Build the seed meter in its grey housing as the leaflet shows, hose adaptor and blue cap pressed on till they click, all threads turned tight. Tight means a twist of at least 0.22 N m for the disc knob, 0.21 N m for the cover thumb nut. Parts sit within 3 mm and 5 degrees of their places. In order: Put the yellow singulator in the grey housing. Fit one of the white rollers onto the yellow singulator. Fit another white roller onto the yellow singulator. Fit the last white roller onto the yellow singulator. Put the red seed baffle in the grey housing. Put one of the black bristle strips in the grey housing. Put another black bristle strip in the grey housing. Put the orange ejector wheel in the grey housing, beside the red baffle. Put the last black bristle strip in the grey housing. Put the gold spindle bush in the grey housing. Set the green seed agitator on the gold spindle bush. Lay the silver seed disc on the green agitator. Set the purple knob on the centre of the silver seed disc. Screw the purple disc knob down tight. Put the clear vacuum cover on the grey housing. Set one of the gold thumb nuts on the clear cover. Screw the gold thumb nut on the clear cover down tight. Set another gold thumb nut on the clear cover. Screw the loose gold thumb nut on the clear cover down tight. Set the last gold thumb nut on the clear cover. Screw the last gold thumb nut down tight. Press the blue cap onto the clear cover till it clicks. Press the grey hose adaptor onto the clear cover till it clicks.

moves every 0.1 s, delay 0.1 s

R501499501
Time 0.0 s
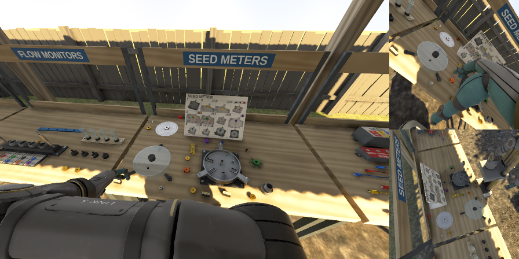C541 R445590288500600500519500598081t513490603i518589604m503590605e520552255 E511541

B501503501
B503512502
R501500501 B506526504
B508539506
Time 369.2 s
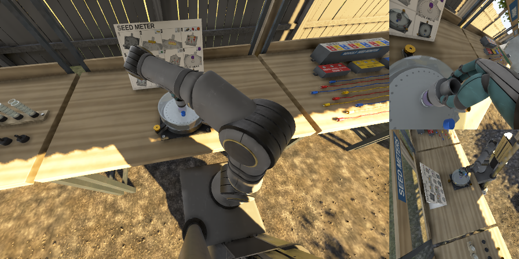C558 R486592349503600503577496564027t513519605i520558605m505558605e524542275 E490558

R500509501t503536484i497482494m500484494
R500511501
R500511501
R501511500
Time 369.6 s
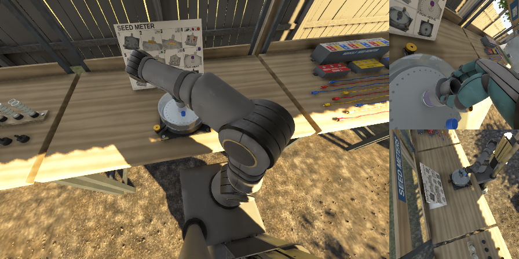C558 R485594349503600503577496564026t513519605i520558605m505557605e523542276 E490558

R500513500
R500515500t503535485m500483493
R500517500
hold
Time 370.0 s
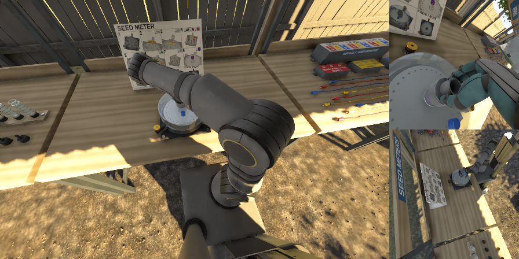C558 R485595349503600503577496564026t512519605i520557605m505557605e523542276 E490558

hold
hold
R499509500
R499505500
R499501500
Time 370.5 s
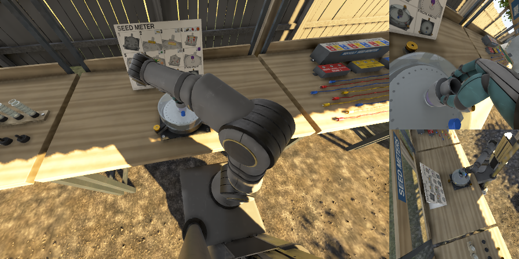C558 R485595349502600503577497564026t513519605i520557605m505557605e523542276 E490558

R499497500
hold
hold
hold
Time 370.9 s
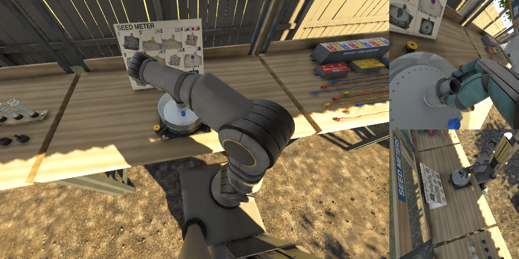C558 R486595349503600502577496564026t513519605i520558605m506558605e523542275 E490558

Rt502519495i499491498m499491497
Rt499500500i500499500m500499500
Rt500499500i500501500m500501500
Rt500498500i500501500m501501500
Rt500497500i499502500m500502500
Rt500496500i499502500
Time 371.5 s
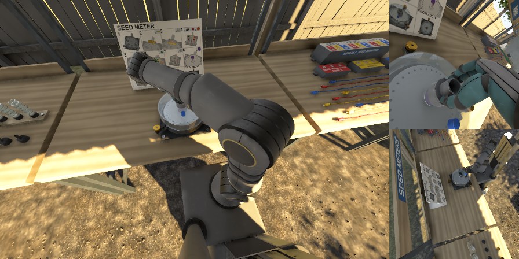C558 R486595349503600502577496564029t512518605i521560606m506560606e523542275 E490558

Rt500493499i499507499m500506499
Rt500496500i500507500m500507499
Ri500504500
Rt501501500i500499500m499500500
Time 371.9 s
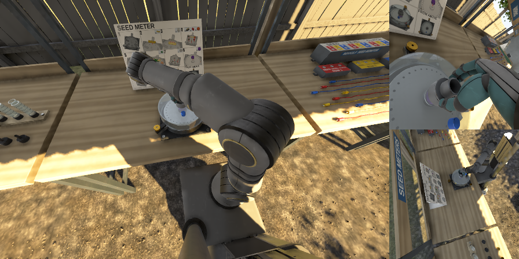C558 R485595349503600503577496564040t512513604i520566605m506565605e523542276 E490558

R501497501m500497500
R501492501
R503482498t500501500i500499500
R506470492
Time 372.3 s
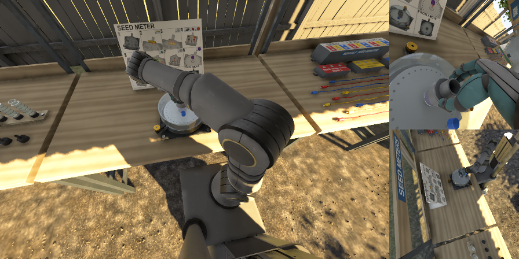C558 R485593349503600503577496564039t513513604i520565605m506565605e523542275 E490558

R513460481t500494500i500506500m500506500
R520456468t500488500i500512500m500512500e540497496
R524460463t500483500i500516500m500517500
R522470467t500482499i500515500m500518500
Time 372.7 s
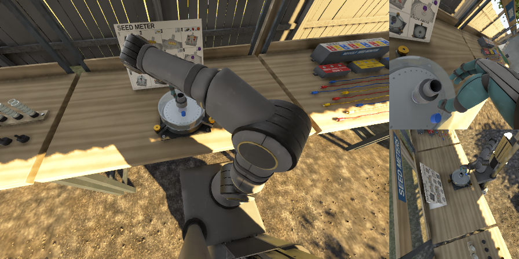C558 R490580342502600503577496564054t513506605i520573606m506573605e535541274 E490558

R515482479t500486499i500510500m500514500
R508491490i500508499
hold
hold
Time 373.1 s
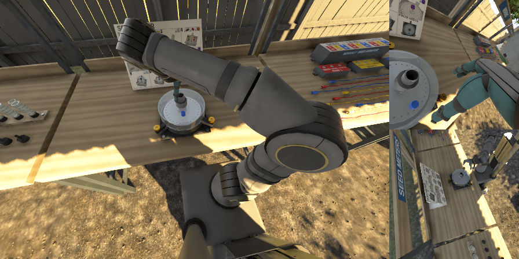C558 R494574334503600503577496564081t513490603i520587605m506589605e541542274 E490558

hold
hold
hold
hold
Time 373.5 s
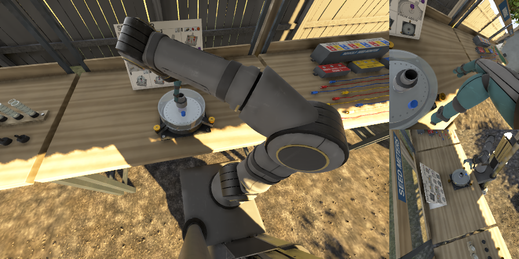C558 R495574334503600503577496564081t513490603i520588605m506589605e541542274 E490558

hold
hold
hold
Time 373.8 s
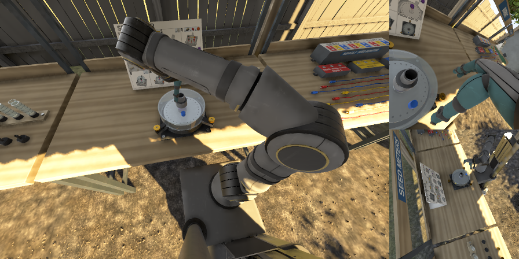C558 R495574334503600503577496564081t513490603i520588605m506589605e541542274 E490558

hold
hold
hold
hold
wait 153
done
